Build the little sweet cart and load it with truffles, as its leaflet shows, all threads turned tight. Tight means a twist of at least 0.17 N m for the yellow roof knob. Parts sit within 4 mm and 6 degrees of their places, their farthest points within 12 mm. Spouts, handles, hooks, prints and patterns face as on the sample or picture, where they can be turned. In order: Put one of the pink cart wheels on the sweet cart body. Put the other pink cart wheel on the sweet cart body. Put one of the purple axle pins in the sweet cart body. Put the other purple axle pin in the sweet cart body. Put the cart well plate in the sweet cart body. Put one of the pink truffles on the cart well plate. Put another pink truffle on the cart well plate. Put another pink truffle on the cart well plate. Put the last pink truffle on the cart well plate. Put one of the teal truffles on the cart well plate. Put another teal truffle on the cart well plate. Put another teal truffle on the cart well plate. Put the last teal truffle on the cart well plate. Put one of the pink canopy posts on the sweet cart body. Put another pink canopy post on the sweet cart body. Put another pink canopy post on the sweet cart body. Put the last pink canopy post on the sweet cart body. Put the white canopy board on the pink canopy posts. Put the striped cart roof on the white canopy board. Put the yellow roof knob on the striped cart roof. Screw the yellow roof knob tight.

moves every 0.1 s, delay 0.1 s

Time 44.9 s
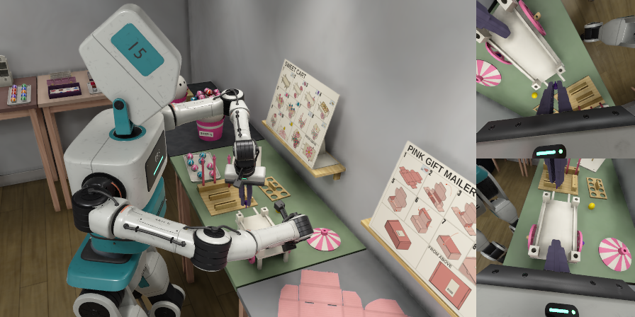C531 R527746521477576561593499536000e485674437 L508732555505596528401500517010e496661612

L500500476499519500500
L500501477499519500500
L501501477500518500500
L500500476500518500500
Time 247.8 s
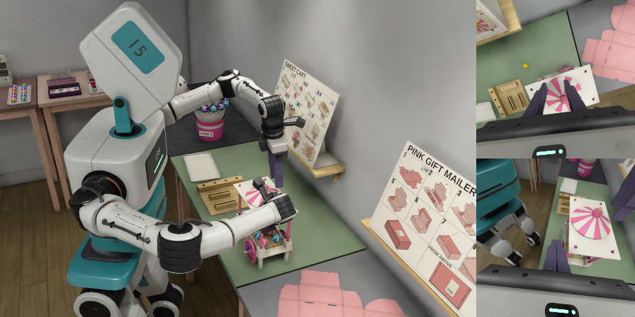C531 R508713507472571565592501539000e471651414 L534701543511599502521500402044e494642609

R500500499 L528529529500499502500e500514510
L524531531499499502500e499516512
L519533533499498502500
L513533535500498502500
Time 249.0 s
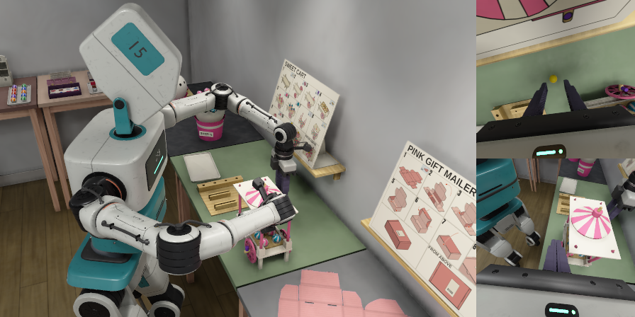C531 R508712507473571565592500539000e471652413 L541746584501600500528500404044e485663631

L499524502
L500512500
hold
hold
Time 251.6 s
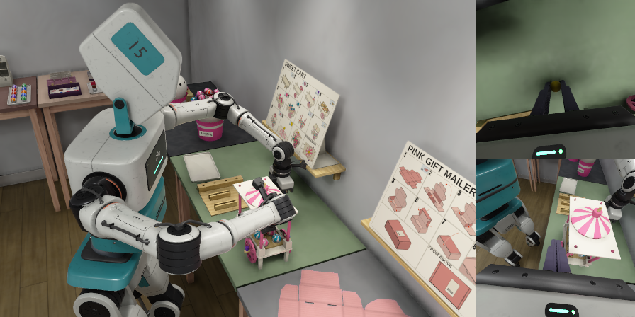C531 R508713507472571565592500539000e471652413 L541763585500600500528500404026e485672630

L501489499
L505477492
L509467484
L513461475500500501500e513483483
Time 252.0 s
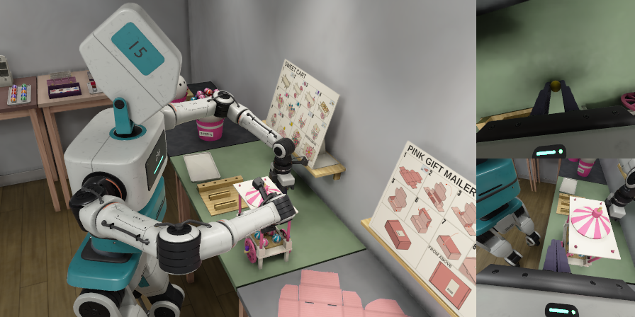C531 R508713507472571565592500539000e471652413 L542757584500600500528500404026e486670630

L514459470e515482478
L511457468e514482477
L507457468e512483478
L503456468e510480478
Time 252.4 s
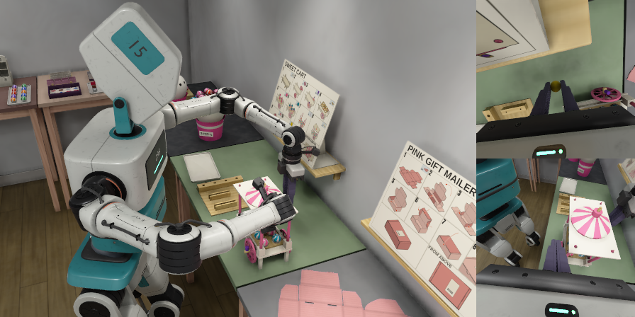C531 R508713507472571565592500539000e471652413 L547739571499600500529500404026e492662621

L498457468
L491457469
L486457470
L481458471
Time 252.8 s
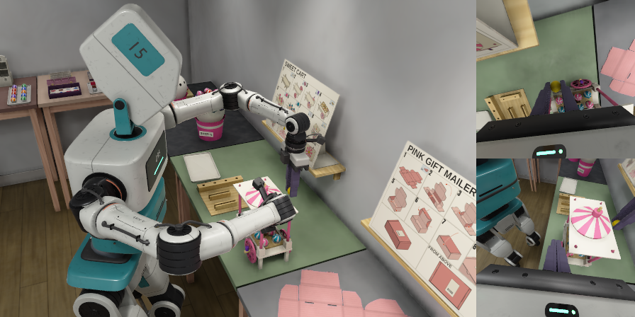C531 R508713507472571565592500539000e471652413 L546720557500600500529500404026e495654612

L476460472
L471462474e498478491
L469463476e497477491
L468464478e496479492
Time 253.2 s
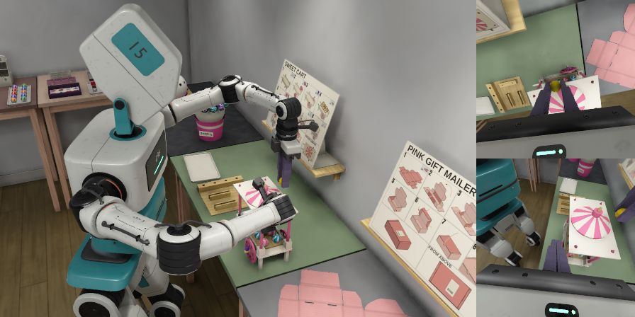C531 R508712507472570565592500539000e471652413 L536702545500600500529500404026e495645607

L468469480
L478488486
L489506493
L496509497
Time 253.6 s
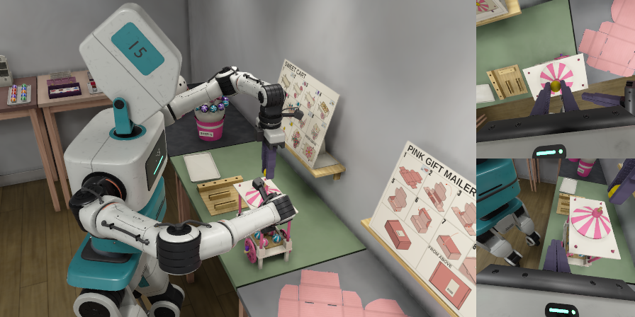C531 R507712507472571565592500539000e471652413 L523690537500600500528500404026e494637604

hold
L500501500
hold
hold
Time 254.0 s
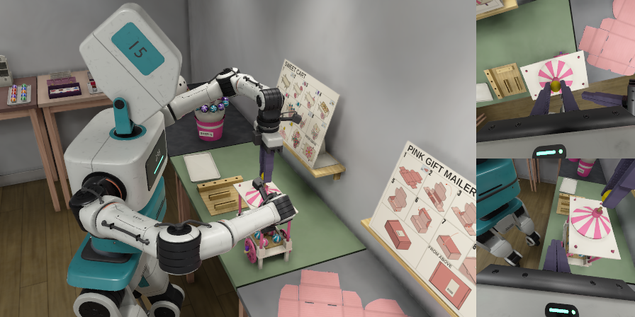C531 R508713507472571565592500539000e471652413 L522692536499600500528500404026e494639604

hold
R506500502 L500506500
R512500504 L499511500
R512501505 L500510500
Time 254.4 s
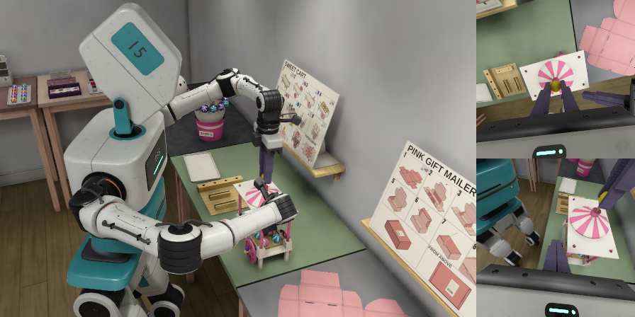C531 R509712507472571565592500539000e471652414 L522694536499600500528500404026e494639604

R509500504 L500507500
L500506500
L500506500
hold
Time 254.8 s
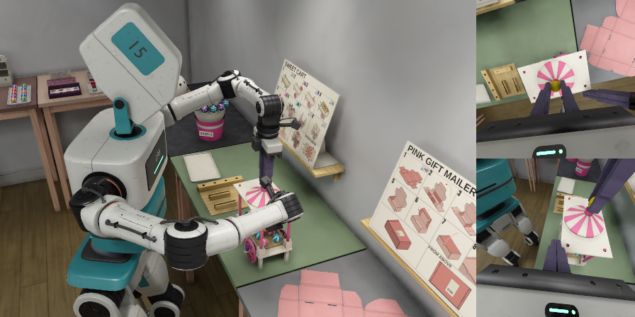C531 R512713509472570565592500539000e474653417 L522697536500600500528500404026e495641605

hold
hold
R501500500 L500502501500508501500
L500501501500518501500
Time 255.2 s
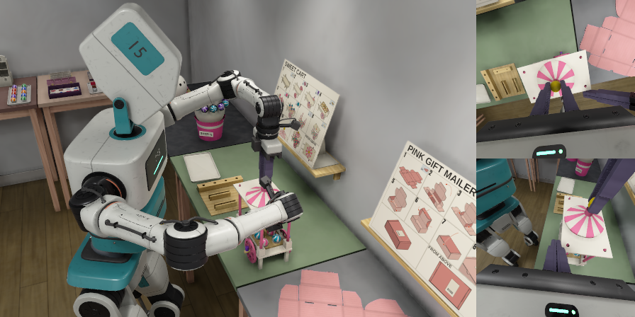C531 R512713508472571565592500539000e474653417 L522697536500600500527500404026e495641605

L500501501500533500500
L500501501500546500500e501504500
L501501501500551500500
L501501500500553500500
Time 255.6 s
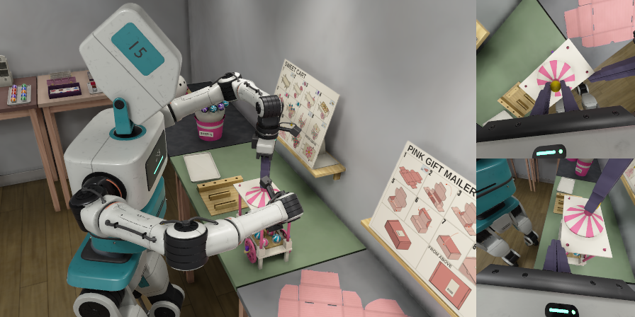C531 R512713508472571565592500539000e474653417 L522697536500600500472500404026e495643605

L501501500500553500500
L501501500500553500500e502505499
L500501500500553500500
L500501500500553500500
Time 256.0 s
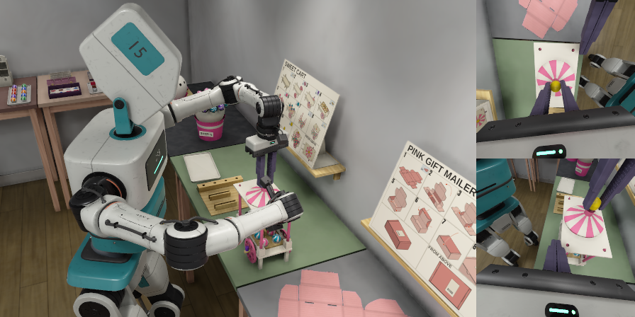C531 R513712509472571565592500539000e474653417 L522697536500600501411500454026e496646604

L501501501500552500500e501505501
L501501500500552500500
L501501500500553500500e498496502
L501501500500553500500
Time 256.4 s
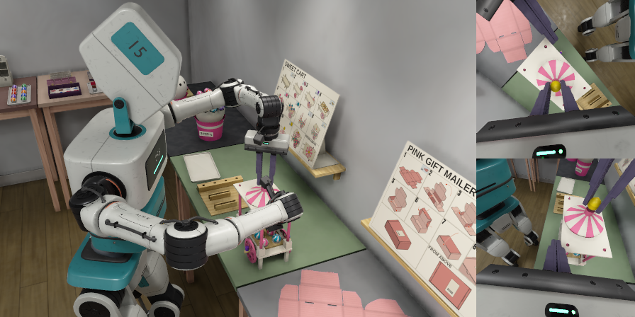C531 R512713508473571565592500539000e474653417 L522697536500600500405500533026e497648604

L501501500500553500500e499501503
L501501500500553500500
L501501500500552500500
L500501500500552500500e499498502
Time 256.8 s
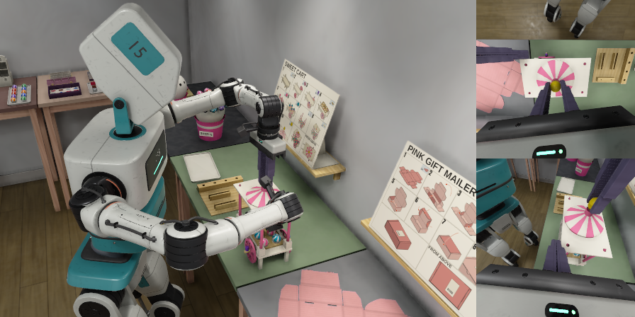C531 R512712508472571565592500539000e474653417 L522697536500600500458500591026e497648604

L500501500500553500500e498494502
L500501500500553500500
L501501500500553500500e501503499
L500501500500553500500
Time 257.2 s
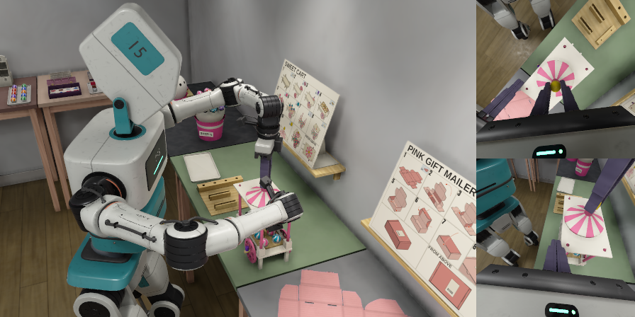C531 R513713508472571565592500539000e474653417 L522697536500600500537500593025e497648605

L500501500499553500500
L500501500500549500514
L500501500500530500500
L500501500500510500500
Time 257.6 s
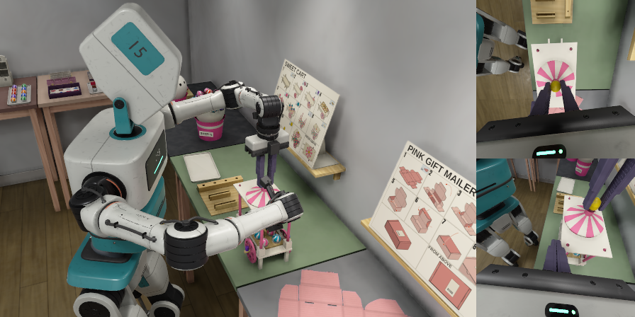C531 R513713508472571565592500539000e474653417 L522697536500600500590500544025e497650604

hold
L501500500500500500500
hold
hold
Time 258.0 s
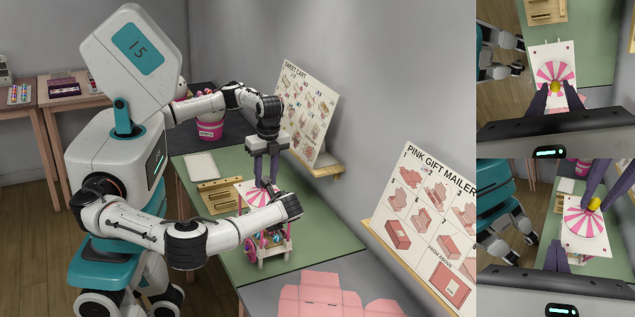C531 R513713508472571565592500539000e474653417 L522698536500600499592500540039e498651604

hold
L499499500500492500500
L499498500500482500500
L500499500500467500500e499494500
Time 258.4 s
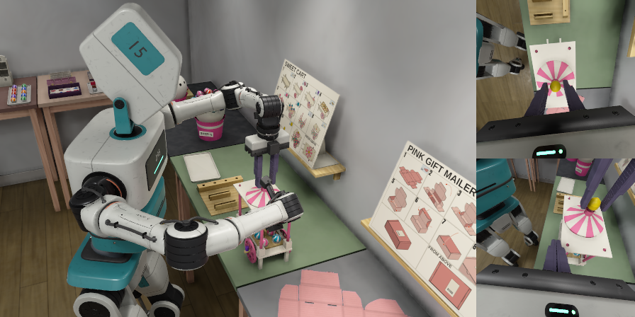C531 R513713508472571565592500539000e474653417 L522697536500600499588500548039e497651604

L500500500501454500500
L500500500500448500500
L500500500500447500500e498495502
L500500501500447500500
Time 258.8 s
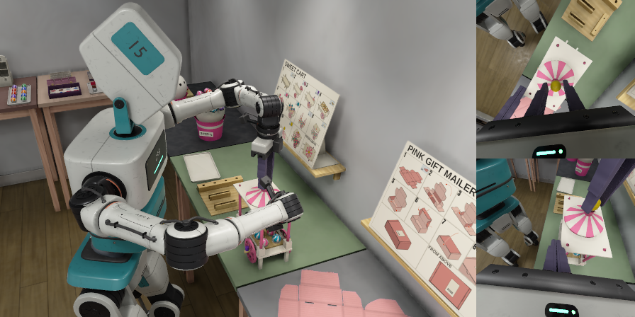C531 R513713508472571565592500539000e474653417 L522697536500600500537500593040e497649604

L500500500500447500500e498493501
L500500500500447500500
L500500500500447500500
L500500500500447501500e498493500
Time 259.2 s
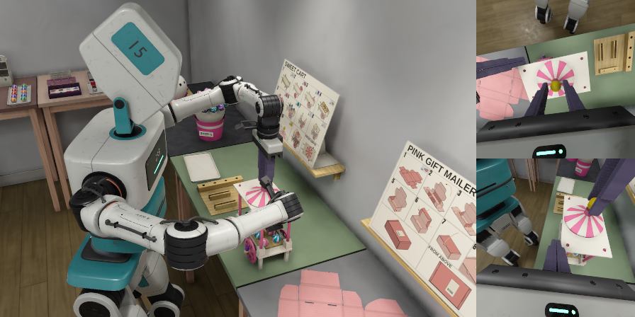C531 R513712508472571565592500539000e474653417 L522697536500600500458500591040e496646605

L500500500500447501500
L500500500500447500500
L500500500500447500500e497492501
L500500500500447500500
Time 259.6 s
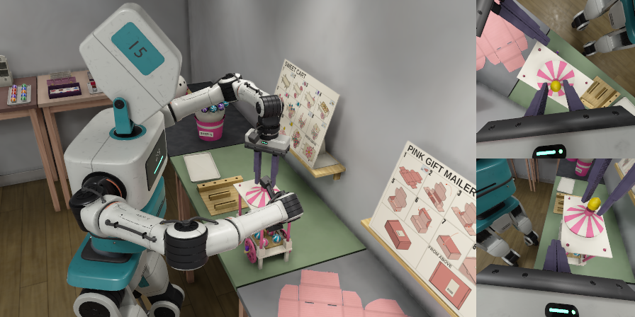C531 R513713508472571565592500539000e474653417 L522697536500600500405500531040e495644605

L500500500500447500500
L500500500500447500500e497492500
L500500500500447500500
L500500500500447501500
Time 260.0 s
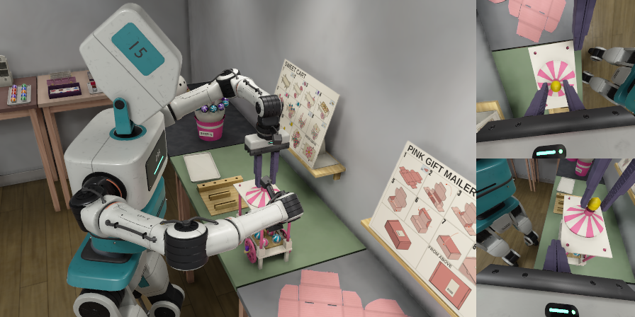C531 R513713509472571565592500539000e474653417 L522697536500600500412500452040e494640605

L500500500500447501500e497490499
L500500500500447500500
L500499500500447500500
L500500500500447500500e496491499
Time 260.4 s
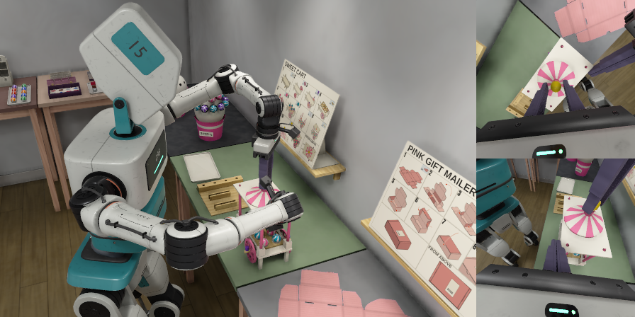C531 R513712508472571565592500539000e474653417 L522697536500600500474500403040e493636605

L500500500500447500500
L500500500500447500500
L500500500500451501500e496490498
L500500500500469500500
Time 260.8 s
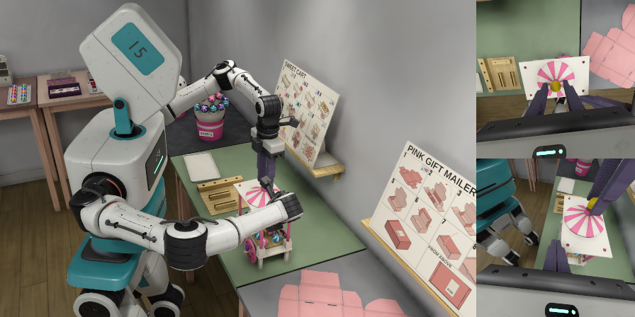C531 R513713508472571565592500539000e474653417 L522697536500600500552500415040e491632605

hold
L500500500500499500500
L500500500500500500460
hold
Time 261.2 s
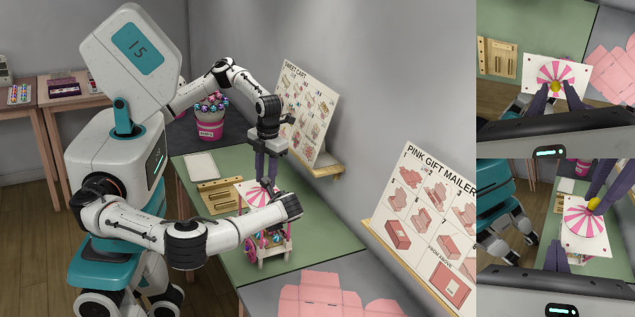C531 R513713508472571565592500539000e474653417 L522697536500600500567500426039e490630604

L500501500
hold
hold
hold
hold
